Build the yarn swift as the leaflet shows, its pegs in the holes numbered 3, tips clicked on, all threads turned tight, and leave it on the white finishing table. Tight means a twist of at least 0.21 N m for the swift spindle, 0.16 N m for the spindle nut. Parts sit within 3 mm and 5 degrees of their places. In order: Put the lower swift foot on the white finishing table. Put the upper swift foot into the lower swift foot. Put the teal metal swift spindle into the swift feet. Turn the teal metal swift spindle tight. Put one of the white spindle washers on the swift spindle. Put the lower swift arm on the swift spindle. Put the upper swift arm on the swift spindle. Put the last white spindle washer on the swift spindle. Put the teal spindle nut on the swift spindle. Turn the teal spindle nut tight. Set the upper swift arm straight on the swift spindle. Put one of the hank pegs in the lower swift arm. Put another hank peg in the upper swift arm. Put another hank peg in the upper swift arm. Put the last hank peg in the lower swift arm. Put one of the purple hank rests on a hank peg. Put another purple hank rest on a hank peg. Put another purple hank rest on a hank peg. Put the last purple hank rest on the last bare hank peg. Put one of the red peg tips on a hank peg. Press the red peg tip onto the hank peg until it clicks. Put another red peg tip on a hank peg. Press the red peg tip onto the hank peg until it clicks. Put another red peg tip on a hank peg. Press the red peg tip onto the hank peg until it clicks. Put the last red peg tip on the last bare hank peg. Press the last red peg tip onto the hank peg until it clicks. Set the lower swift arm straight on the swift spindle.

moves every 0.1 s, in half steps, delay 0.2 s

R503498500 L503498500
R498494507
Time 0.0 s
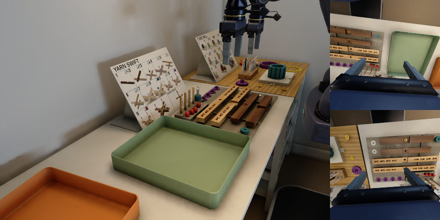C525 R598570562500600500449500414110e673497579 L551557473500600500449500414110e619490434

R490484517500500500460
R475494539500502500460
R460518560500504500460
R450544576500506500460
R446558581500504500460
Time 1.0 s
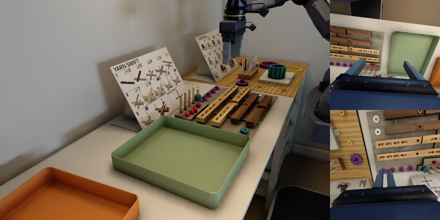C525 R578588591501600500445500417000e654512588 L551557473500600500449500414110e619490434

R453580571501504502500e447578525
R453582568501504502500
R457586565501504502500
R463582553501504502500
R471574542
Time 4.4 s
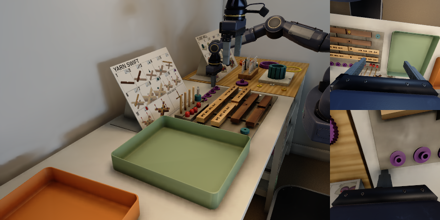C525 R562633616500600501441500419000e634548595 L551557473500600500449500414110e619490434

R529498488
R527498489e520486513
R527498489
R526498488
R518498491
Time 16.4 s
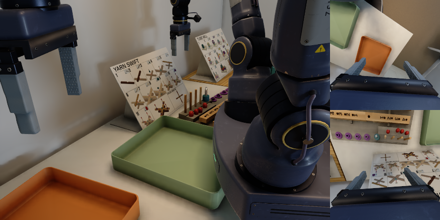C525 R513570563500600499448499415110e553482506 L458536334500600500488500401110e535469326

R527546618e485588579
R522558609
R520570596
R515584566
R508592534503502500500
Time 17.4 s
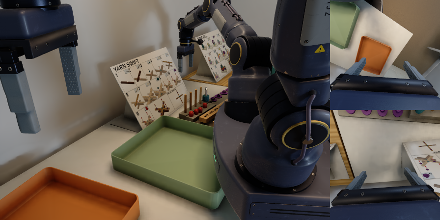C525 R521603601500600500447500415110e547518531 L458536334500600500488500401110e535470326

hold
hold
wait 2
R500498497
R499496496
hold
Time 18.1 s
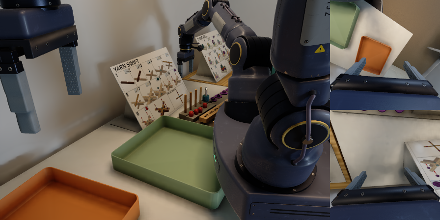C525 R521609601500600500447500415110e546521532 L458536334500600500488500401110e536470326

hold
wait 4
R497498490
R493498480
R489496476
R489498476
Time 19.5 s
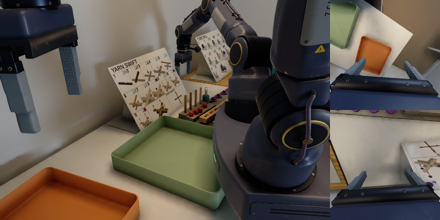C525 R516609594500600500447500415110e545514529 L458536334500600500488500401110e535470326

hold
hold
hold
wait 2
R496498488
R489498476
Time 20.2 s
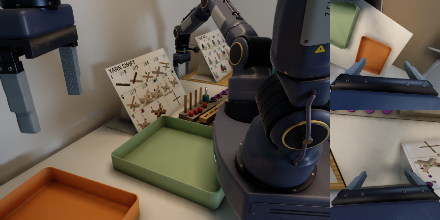C525 R515609592500600500447500415110e545513529 L458536334500600500488500401110e536470326

R484496469
R484496469
R484496469
R484498469
R483498468
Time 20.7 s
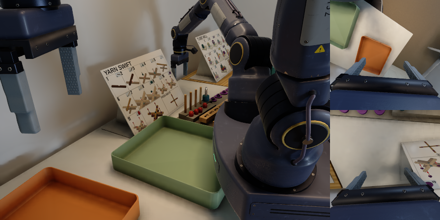C525 R512609586500600500447500415110e543509527 L458536334500600500488500401110e535470326

R483498468
R484496469
R488498474
R492498483
hold
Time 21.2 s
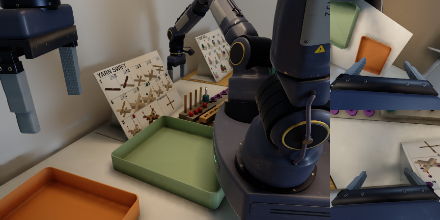C525 R507609578500600500447500415110e542505524 L458536334500600500488500401110e536470326

hold
hold
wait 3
R510494510
R523488517500504500500
R547476509500514500500
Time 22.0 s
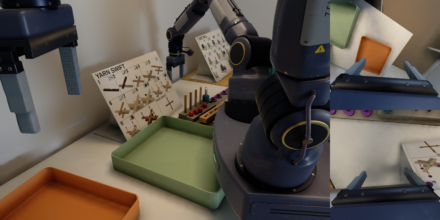C525 R507608578500600500448500415110e541505524 L458536334500600500488500401110e536470326

R571466491500526500460
R599468478500538500460
R613478470500544500460
R621488464500548500500
R621494458500550500460
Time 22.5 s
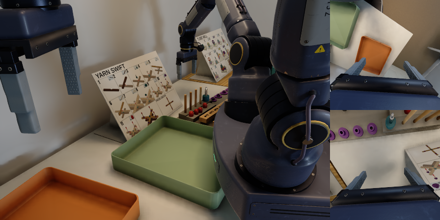C525 R524603577500600500431500428105e548498521 L458536334500600500488500401110e536470326

R619498452500550500467e547464472
R616502447498552501500
R614506441498552501500
R611508438499550498500
R608510434499550498500
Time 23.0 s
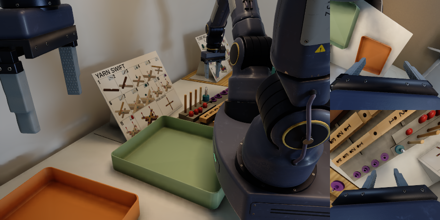C525 R554602565499600500406499467050e560487513 L458536334500600500488500401110e535470326

R602512433500550500500
R600514427500550500500
R596516422500550500500
R593520417499550498500
R589524415499550498500
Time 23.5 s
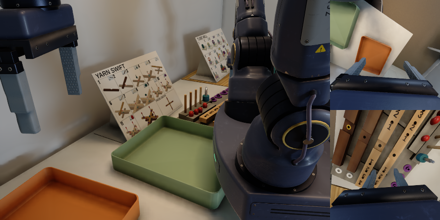C525 R581606546499600500401499512050e567482507 L458536334500600500488500401110e535470326

R583526414500546500500
R578530414498544501500
R564534422498538501500
R547536437500530500500
R533536455499522498500
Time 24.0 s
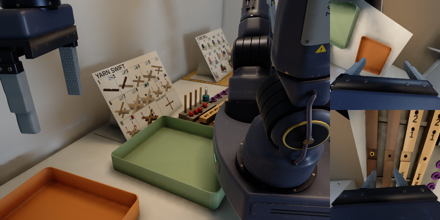C525 R604614522499600500417499556050e579484506 L458536334500600500488500401110e535470326

R521530472499514498500e525524516
R510518487e510514513
Re502506506
hold
hold
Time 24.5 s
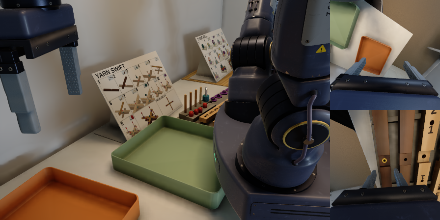C525 R609621515500600500424500565050e585488509 L458536334500600500488500401110e535470326

hold
hold
R501500502
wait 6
R499512498
R498522497
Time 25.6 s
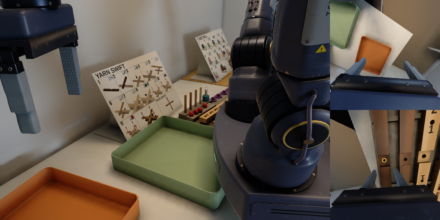C525 R610621516500600500424500565050e585488509 L458536334500600500488500401110e535470326

R499526498
R500526500
R500526500
R502522499
R502512499
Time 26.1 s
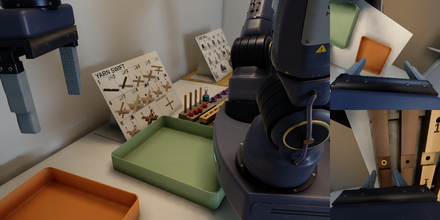C525 R609626516500600500424500565050e589492511 L458536334500600500488500401110e535470326

hold
hold
R499498498501500502460
R500500500501500502460
R500500500500500500460
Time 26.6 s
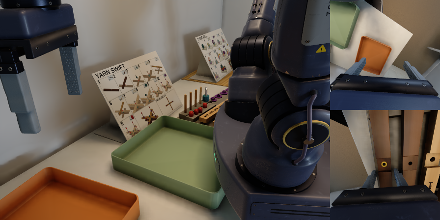C525 R609629516500600500424500565050e592494512 L458536334500600500488500401110e535470326

R500500500500500500460
hold
hold
hold
hold
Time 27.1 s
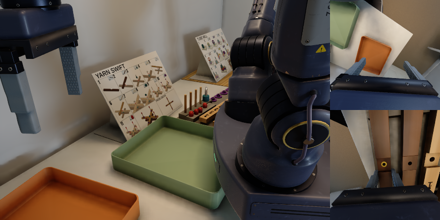C525 R609629516499600500424499565036e592494512 L458536334500600500488500401110e535470326

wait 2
R500478500
R499456506500496500500
R491442542500478500500
R482444579500458500500
R474454608500446500500
R468468617500442500500
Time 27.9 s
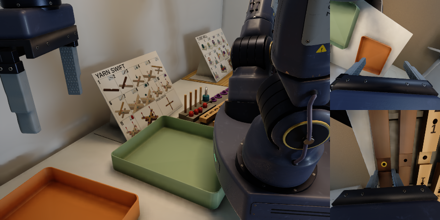C525 R609622519499600500420499560036e585489511 L458536334500600500488500401110e535470326

R461476620502444499500
R453480621502446499500
R444486615500450500500
R436490614501454502500
R428492607501460502500
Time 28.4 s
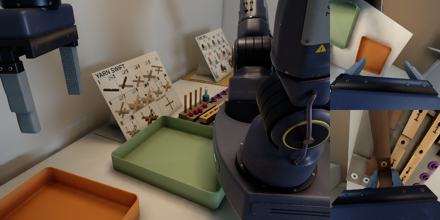C525 R598613552500600500400500509036e572491516 L458536334500600500488500401110e535470326

R420494603503464500500
R416500594502472499500
R411502588500478500500
R400506583501482502500
R398510574503488500500
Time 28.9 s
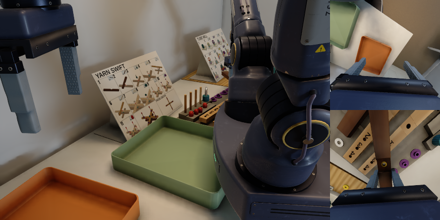C525 R580612577500600500402500478036e566499523 L458536334500600500488500401110e535470326

R391514568
R389518562500500500500
R389526552500504500500
R387536546501508502500
R402544536503510500500
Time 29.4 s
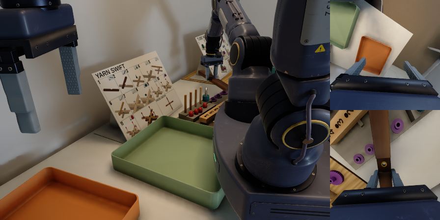C525 R552616597500600500405500470036e553515531 L458536334500600500488500401110e535470326

R421550525501510502500
R448554514501508502500
R473550508
R490534503
R499518498
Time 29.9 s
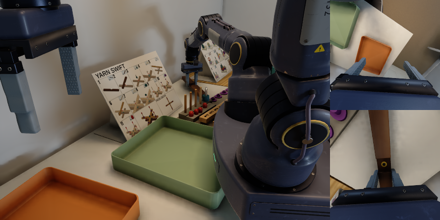C525 R528630607500600500403500477036e542542536 L458536334500600500488500401110e536470326

hold
hold
hold
R502502499500500500512
hold
hold
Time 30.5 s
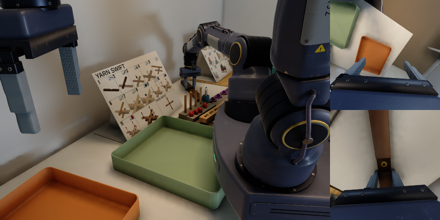C525 R527634607500600500403500477036e542544536 L458536334500600500488500401110e535469326

hold
hold
hold
hold
hold
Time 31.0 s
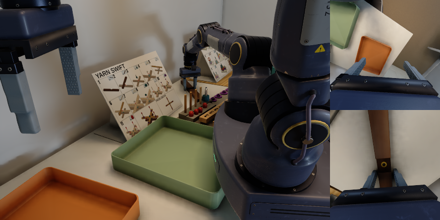C525 R527634607500600500403500478048e542545536 L458536334500600500488500401110e535470326

R503480498
R506458495500502500500
R520436480500508500500
R539428455500514500503
R559434433500522500500
R573450417500526500500
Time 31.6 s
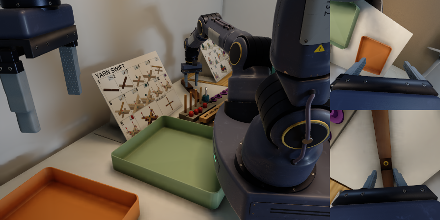C525 R530625604500600500402500481048e542536535 L458536335500600500488500401110e536470326

R581464411500528500500
R583470407498530501500
R584478406497532500500
R584482406497530500500
R584486406499530498500
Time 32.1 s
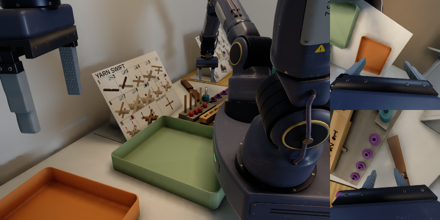C525 R549614583499600501400499506051e549505526 L458536334500600500488500401110e535470326

R581490408500530500500
R584494406498532501500
R584496409498530501500
R582500410499530498500
R581504408499530498500
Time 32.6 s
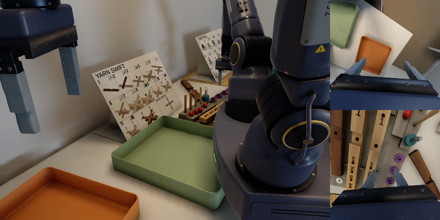C525 R573612556499600501407499536051e560488514 L458536334500600500488500401110e535470326

R581510408497530500500
R579514412498528501500
R567520427500524500500
R554526439500520500500
R539530458500514500500
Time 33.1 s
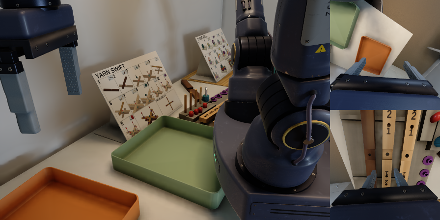C525 R591614535499600500418499557051e568485510 L458536334500600500488500401110e535470326

R525528473499508498500
R512518489499504498500
R502506496
hold
hold
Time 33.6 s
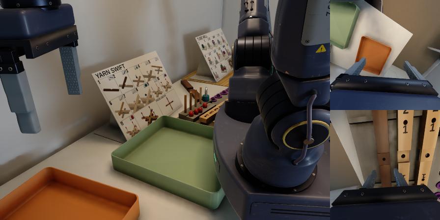C525 R598621527500600500424500565051e575488513 L458536334500600500488500401110e535470326

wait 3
R499510498
R499522498501498502500
R502528499
R502526499
R500526500
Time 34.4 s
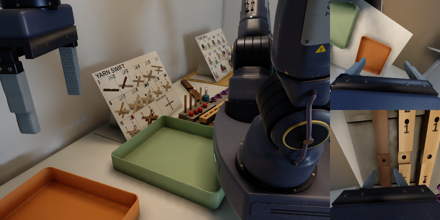C525 R598624527499600500423499564051e577490514 L458536334500600500488500401110e535470326

R500522500
R502512499
hold
hold
R500500500500500500460
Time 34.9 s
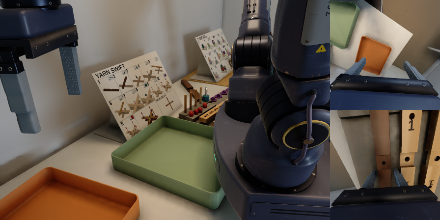C525 R598629527499600500423499564051e581495517 L458536334500600500488500401110e535470326

R500500500500500500460
R502500499500500500460
hold
hold
R499498498500500500464
hold
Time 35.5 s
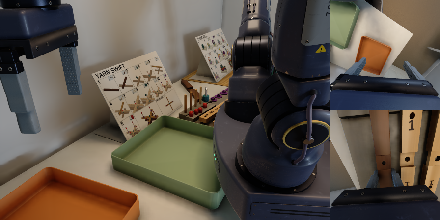C525 R598629527499600500423499564036e581495517 L458536334500600500488500401110e535470326

hold
R502498499
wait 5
R502480499
R502460506500502500500
R507448535500506500500
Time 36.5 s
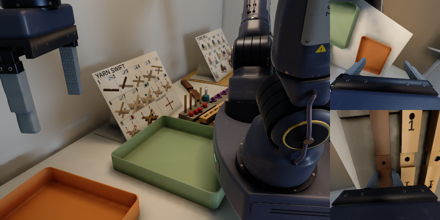C525 R598629527500600500423500564036e581495517 L458536334500600500488500401110e535470326

R513446570500510500500
R513456600500514500500
R511470614500516500500
R503480620500518500500
R495484622500520500500
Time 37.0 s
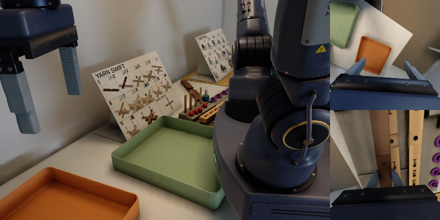C525 R600617543500600500429500570036e571491516 L458536334500600500488500401110e535470326

R478488620500522500500
R463492616502524499500
R444496605502524499500
R427500596501524502500
R412504576501524502500 L500500497
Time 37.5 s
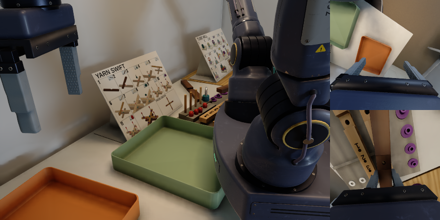C525 R593614577500600499446501584036e562505527 L458536334500600500488500401110e535470326

R397506563503524500500
R387510546502522499500
R387512530500520500500
R385518517501520502500
R389520509501518502500
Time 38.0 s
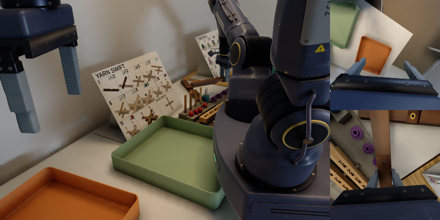C525 R569616593500600500463500593036e551513530 L458536334500600500488500401110e535470326

R403524501500514500500
R422526496500510500500
R445528497501508502500
R468524497
R485514496
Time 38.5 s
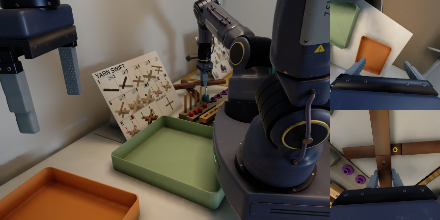C525 R542624595500600500477500597036e536521530 L458536334500600500488500401110e535470326

R496502498
hold
hold
hold
hold
R503496498
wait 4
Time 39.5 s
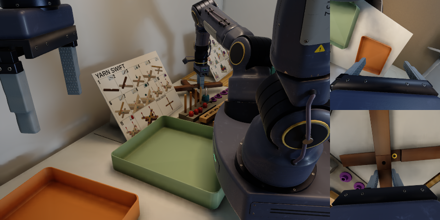C525 R540626594500600500477500597036e535522530 L458536334500600500488500401110e535470326

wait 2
R494498512
R488500527499500498500
R485502534
R489502531
R494504519
R498504507
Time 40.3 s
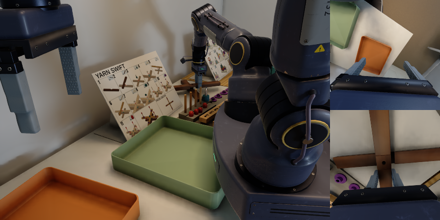C525 R538627601501600499477501597036e536530532 L458536334500600500488500401110e535470326

R499502498
R502498499502500499500
hold
hold
R499500498
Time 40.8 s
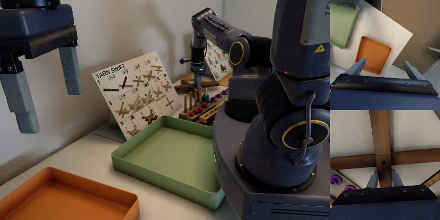C525 R537628602501600500477500597036e536532533 L458536334500600500488500401110e535470326

R499502498
hold
R502500496
hold
R503498498
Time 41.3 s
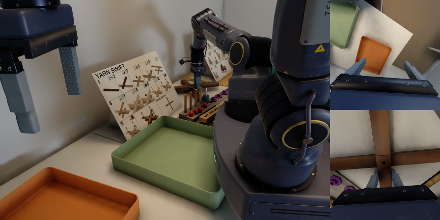C525 R537629602502600500477500597036e536533533 L458536334500600500488500401110e535470326

R503498500
hold
hold
hold
hold
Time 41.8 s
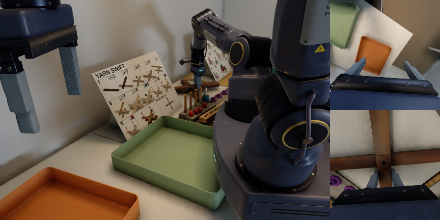C525 R537629602502600500477500597036e536533533 L458536334500600500488500401110e535470326

R500504497
R500508497
R500508497
R500502500
R502500499
R502498496
hold
